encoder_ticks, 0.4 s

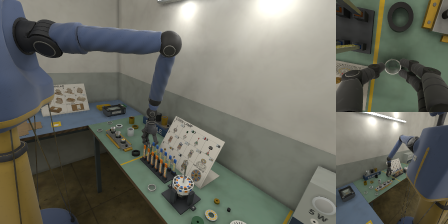R joints 40 100 -97 109 -34 -10 52, 263 -751 36, 0 -1 -100, 74 67 -1, 36, tips 0 -30 176, 15 29 178, -15 28 178. Torso joints 887. Base. Camera -833 -720 730, 93 -12 -36, -9 -99 10
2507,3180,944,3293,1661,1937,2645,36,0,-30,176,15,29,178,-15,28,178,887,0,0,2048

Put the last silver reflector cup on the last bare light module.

2508,3183,946,3298,1658,1936,2646,21,0,-25,175,15,27,177,-15,25,177,887,0,0,2048
